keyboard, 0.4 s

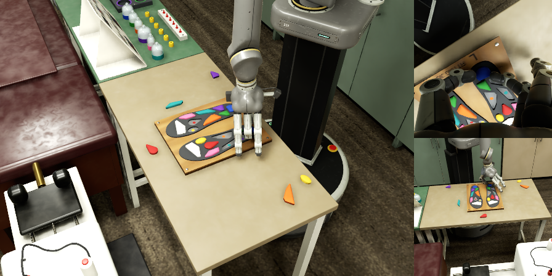R 132 962 969, 11 99 -6, -9 -5 -99, 26, tips 0 -26 158, 30 106 171, 0 24 160, -30 106 171. Base. Camera 986, 0 72 69, 100 1 0

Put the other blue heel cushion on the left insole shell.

> f4 i1 j5 x15
